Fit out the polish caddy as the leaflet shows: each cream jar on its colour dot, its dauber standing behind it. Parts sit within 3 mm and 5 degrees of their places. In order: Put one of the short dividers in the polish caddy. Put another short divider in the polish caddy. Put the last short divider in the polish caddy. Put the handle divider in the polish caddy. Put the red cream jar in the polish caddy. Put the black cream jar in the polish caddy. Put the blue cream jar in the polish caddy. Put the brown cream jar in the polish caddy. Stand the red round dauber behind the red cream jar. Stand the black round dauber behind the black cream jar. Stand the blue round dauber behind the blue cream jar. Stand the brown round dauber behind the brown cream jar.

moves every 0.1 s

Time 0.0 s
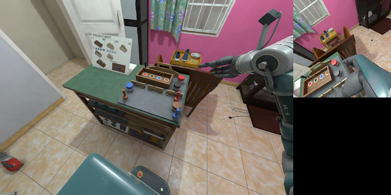C550 R571560346441555559580536547096t515488623i521606624m504606625r487607622l472604602e610579251 E528550

R498499499
R498498499
R499493500e500494499
R499486500e500486499
R498479499e500480499
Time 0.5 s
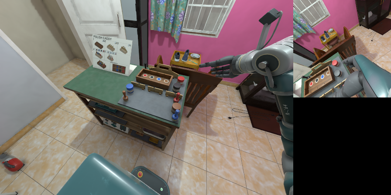C550 R571560346441555559580536547096t515488623i521606624m504606625r487607622l472604602e610580251 E528550

R498475499e500477500
R498470500e500474502
R498474500e501475501
R498480499e501480499
R499481499e500482499
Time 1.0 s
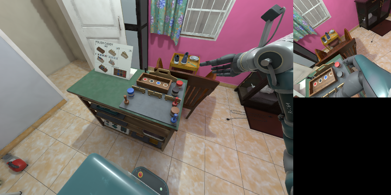C550 R571558346441555559580536547096t515488623i521606624m504606625r487607622l472604602e610579251 E528550

R499480499e500481499
R498480500e500481499
R498479500e500480500
R498480500e500481499
R498479499e500480499
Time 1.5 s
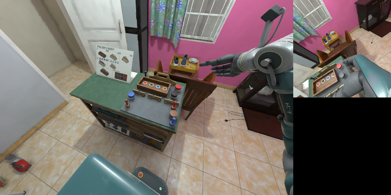C550 R571558346441555559580536547096t515488623i521606624m504606625r487607622l472604602e610579251 E528550

R498479499e500479499
R498482499e500481498
R498488500e500487497
hold
hold
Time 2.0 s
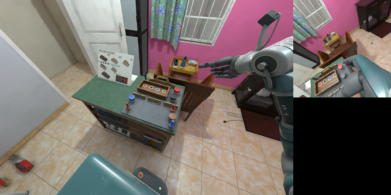C550 R571560346441555559580536547096t515488623i521606624m504606625r487607622l472604602e610579251 E528550

hold
R498498499
R498498499
hold
R497499499
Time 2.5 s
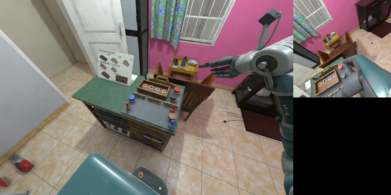C550 R571560346441555559580536547096t515488623i521606624m504606625r487607622l472604602e610579251 E528550

R494500499501498502500
R489500499501496504500
R485500499502494506500
R480500499503492509500e499508496
R476499497503490512500e499509495
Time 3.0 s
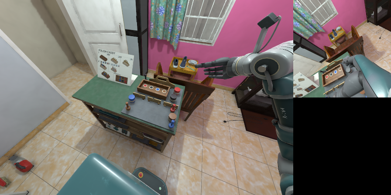C550 R564560345429545554570543557096t515488623i521606624m504606625r487607622l472604602e609582250 E528550

R473497495504489514500e498512494
R470494494505488517500e496515494
R469490491506488520500e496517493
R470486489507487523500e495519491
R473481486508487526500e494521490
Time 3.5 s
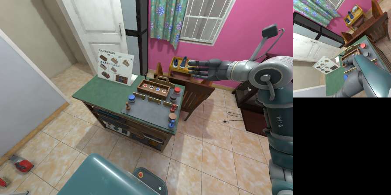C550 R548553340408510538536556575096t515488623i521606624m504606625r487607622l472604602e607590247 E528550

R477476484508488529500e493522489
R484471482508490532500e492523487
R493467481508491535500e491523485
R504465481508493538500e490524484
R516465481507496541500e488525483
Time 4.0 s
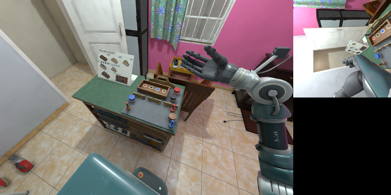C550 R545534330418447519487551585096t515488623i521606624m504606625r487607622l472604602e603602240 E528550

R530467483505498543500e487525481
R543472485503500545500e486524480
R556482488501503546500e485524478
R566495490498505547500e483525477
R573509492495507548500e482524476
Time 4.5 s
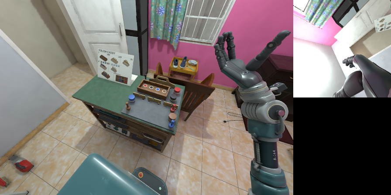C550 R578523323487403520458524588096t515488623i521606624m504606625r487607622l472604602e596614228 E528550

R576526495492508548500e481522474
R575543496488509548500
R570560495484509547500
R561574491482508546500e480516470
R549586488479507545500e479515470
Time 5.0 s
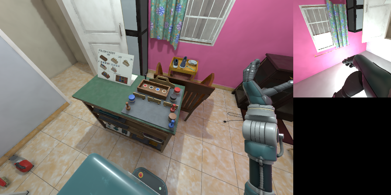C550 R619555320567437539458511590096t515488623i521606624m504606625r487607622l472604602e587624213 E528550

R535593484477506543500e479512471
R523594478476504540500e482508470
R517584470478503536500e486504470
R516568463481502531500e491500471
R516554460484502527500e494497473
